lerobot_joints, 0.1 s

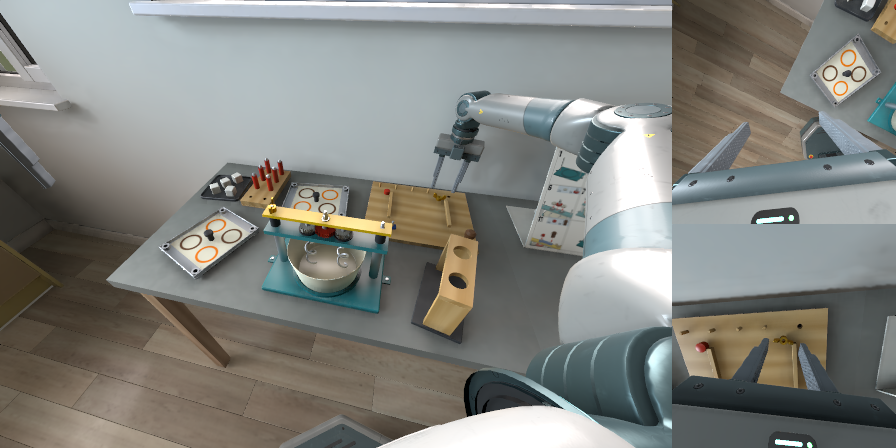R joints 102 61 -115 64 -78 80 -132, 637 -632 74, 0 0 -100, -74 -68 0, 56. L joints 118 44 -105 72 -72 101 -152, 679 386 312, 0 0 -100, 0 -100 0, 128. Torso joints 637. Base. Head -22 44. Camera 132 -32 566, 66 -27 -70, -37 -93 0
{"right_j1.pos": 102.2, "right_j2.pos": 61.5, "right_j3.pos": -114.8, "right_j4.pos": 64.0, "right_j5.pos": -78.4, "right_j6.pos": 79.6, "right_j7.pos": -132.4, "right_grip.pos": 44, "left_j1.pos": 118.0, "left_j2.pos": 43.5, "left_j3.pos": -104.8, "left_j4.pos": 72.1, "left_j5.pos": -72.5, "left_j6.pos": 100.6, "left_j7.pos": -152.3, "left_grip.pos": 100, "t1.pos": 637.2, "forward.pos": 0.0, "left.pos": 0.0, "turn_left.pos": 0.0, "pan.pos": -22.0, "tilt.pos": 43.9}

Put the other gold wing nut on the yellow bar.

{"right_j1.pos": 101.9, "right_j2.pos": 61.4, "right_j3.pos": -114.8, "right_j4.pos": 63.9, "right_j5.pos": -78.4, "right_j6.pos": 79.4, "right_j7.pos": -132.4, "right_grip.pos": 44, "left_j1.pos": 118.0, "left_j2.pos": 43.5, "left_j3.pos": -104.9, "left_j4.pos": 72.1, "left_j5.pos": -72.5, "left_j6.pos": 100.6, "left_j7.pos": -152.3, "left_grip.pos": 100, "t1.pos": 637.2, "forward.pos": -0.1, "left.pos": 0.0, "turn_left.pos": 0.0, "pan.pos": -21.8, "tilt.pos": 43.9}
